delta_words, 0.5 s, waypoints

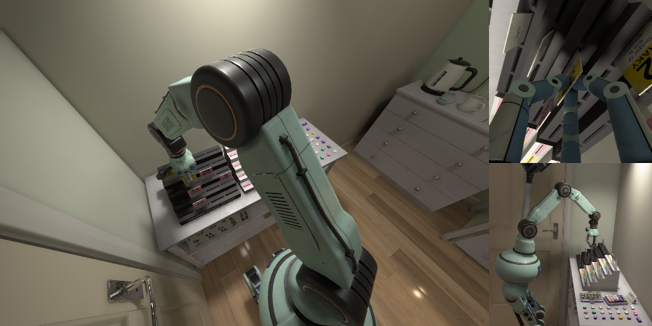R -231 570 378, -1 100 1, -48 -1 88, 3, tips 0 -10 146, 7 5 145, -8 5 145. Base. Head -29 52. Camera 1525, 0 79 62, 100 0 0

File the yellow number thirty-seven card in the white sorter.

R right 2 up 68 away 1 close 3t500508496i492494495m508495495 B500500500 E500500
